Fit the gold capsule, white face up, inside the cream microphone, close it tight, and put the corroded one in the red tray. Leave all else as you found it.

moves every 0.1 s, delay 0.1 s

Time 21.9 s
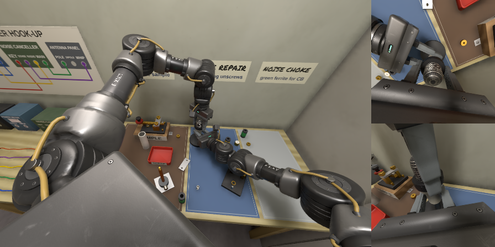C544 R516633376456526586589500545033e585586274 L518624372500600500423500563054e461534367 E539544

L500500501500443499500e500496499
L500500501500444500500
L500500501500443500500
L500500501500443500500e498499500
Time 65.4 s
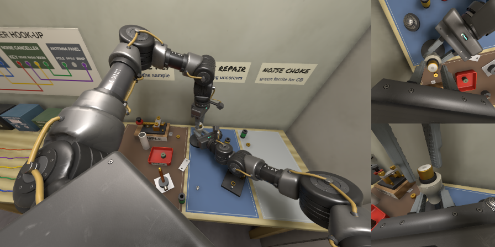C544 R516634376456526586589500545033e585587274 L518620372500600500447500415040e461528365 E539544

L528486507500499500500
L540500512
L544516513500499500500
L541526512500498500500e548517492
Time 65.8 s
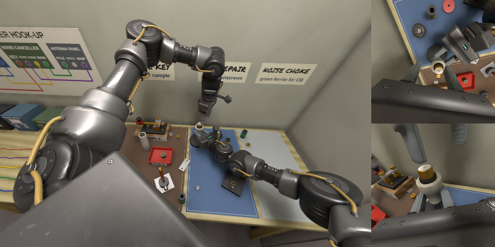C544 R516634376456526586589500545033e585587274 L528614375500600500448500415056e470525363 E539544

L539531512
L535534511
L529539508500499500500
L520538505
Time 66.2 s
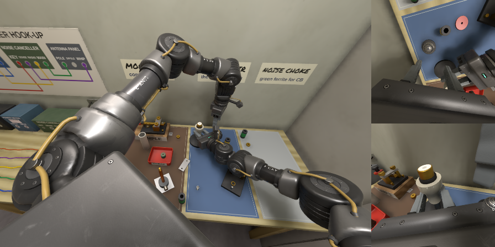C544 R516634376456526586589500545033e584587274 L542624379500600500449500414056e489534359 E539544

L509532503
L502522502
L500511501501500499500
hold
